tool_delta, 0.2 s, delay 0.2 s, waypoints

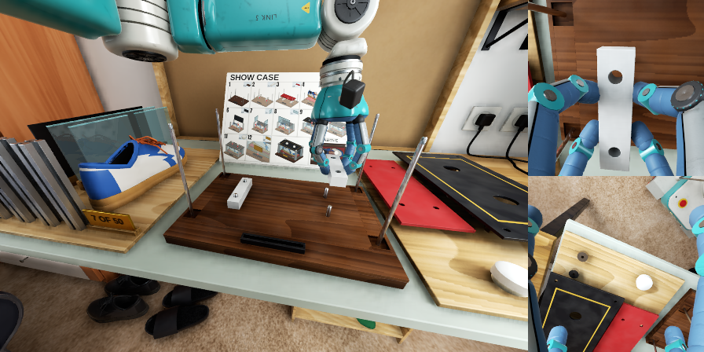R 426 -18 -4, 1 100 1, -86 1 50, 126, tips 0 -73 123, 72 0 123, 0 72 123, -72 0 123. L 125 133 284, 7 98 -19, -84 -5 -54, 32, tips 0 23 123, 23 0 123, 0 -23 122, -23 0 121. Base. Head 30 29. Camera 245, 0 48 88, 100 0 0

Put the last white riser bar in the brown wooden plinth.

R500500500500500500500 L491498543500500500484t500489495i486503495m497512496r517503492 B500500500 E498499
